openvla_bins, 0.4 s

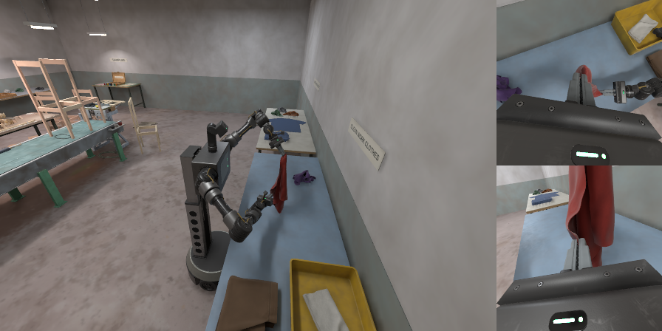R 170 225 1561, 51 -27 82, 86 18 -48, 2. L 256 -85 1511, 51 86 1, -69 42 -59, 2. Base. Camera 1180, 2 -86 -50

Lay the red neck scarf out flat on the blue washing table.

129 119 97 97 134 127 9 140 128 138 95 82 136 3 128 128 128
